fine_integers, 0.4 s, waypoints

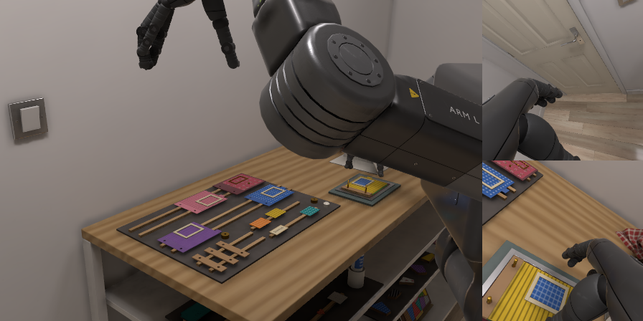R 75 -729 65, 8 13 -99, 82 -58 0, 96, tips 15 -10 124, 22 104 125, 6 98 126, -10 40 66, -21 39 59. L 465 82 531, 0 0 -100, -100 0 0, 96, tips 15 12 123, 21 -106 124, 4 -106 125, -13 -107 122, -28 -104 102. Base. Camera 331 787 646, 8 -93 -35, -100 -9 0
7532,-72856,6502,-27183,-14088,-2049,9600,1503,-1011,12358,2201,10415,12470,577,9774,12612,-1015,4010,6579,-2141,3927,5918,46545,8158,53110,22206,-22201,-15,9600,1506,1201,12308,2108,-10566,12423,399,-10620,12530,-1253,-10690,12154,-2814,-10437,10222,0,0,0

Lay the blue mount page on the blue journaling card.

8294,-72525,6578,-27186,-14088,-2051,9600,1489,-1247,12343,2356,10556,12484,622,10633,12553,-1020,4000,6575,-2113,3939,5919,46543,8149,53112,22204,-22198,-9,9600,1506,1201,12308,2108,-10566,12423,399,-10620,12530,-1253,-10690,12154,-2814,-10437,10222,8,-3,2
